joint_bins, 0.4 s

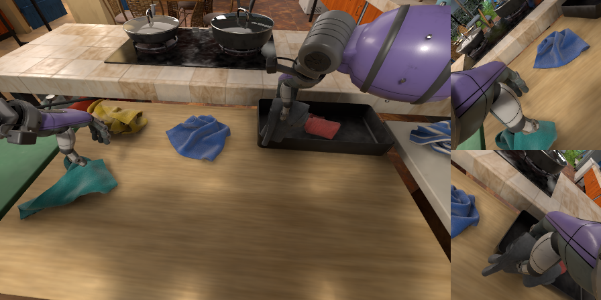R joints 119 42 -95 98 -117 71 -116, 590 -150 975, -9 0 -100, 99 -5 -9, 24, tips 15 28 124, 21 67 125, 4 67 125, -13 63 121. L joints 130 83 -112 118 72 -47 26, 476 313 952, 0 0 -100, -96 29 0, 56, tips 15 -11 124, 21 -82 125, 3 -83 125, -12 -83 121. Torso joints 426. Base. Head 0 49. Camera 167 0 1305, 66 0 -75, 0 -100 0

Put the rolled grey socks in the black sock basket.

125 121 131 87 134 112 98 62 128 128 128 128 128 128 128 128 128 128 128 128 128 128 128 128 128 128 128 149 128 128 128 128 128 128 128 128 128 128 128 128 128 128 128 128 128 128
